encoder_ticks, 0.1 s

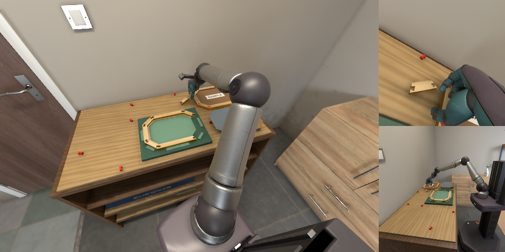R joints 50 41 35 72 -16 35 -1, 656 -263 88, 4 10 -99, 96 -28 1, 20, tips 15 22 124, 16 71 125, 6 43 74, -10 40 66, -21 39 59. Torso joints 536. Base. Camera 11 113 602, 59 -34 -73, -49 -87 0
2616,2520,2446,2872,1861,2448,2037,20,15,22,124,16,71,125,6,43,74,-10,40,66,-21,39,59,536,0,0,2048

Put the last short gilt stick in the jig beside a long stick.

2655,2656,2596,2702,1864,2608,1693,20,15,22,124,16,71,125,6,43,75,-10,40,65,-21,40,58,536,0,0,2048
